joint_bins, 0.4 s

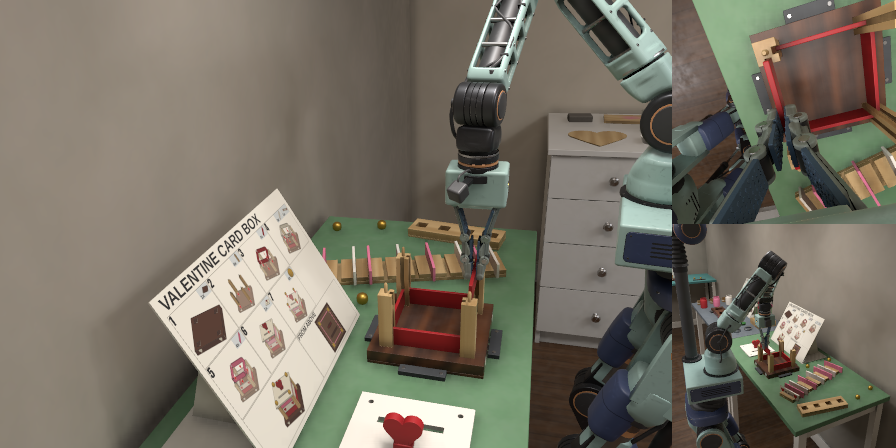R joints 9 38 65 121 -45 51 -13, 317 279 977, 0 0 -100, 99 12 0, 5. Torso joints 407. Base. Camera 125 1183 1464, 41 -82 -40, -90 -42 -6

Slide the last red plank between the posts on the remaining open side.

123 131 122 128 124 125 131 0 128 128 128 128
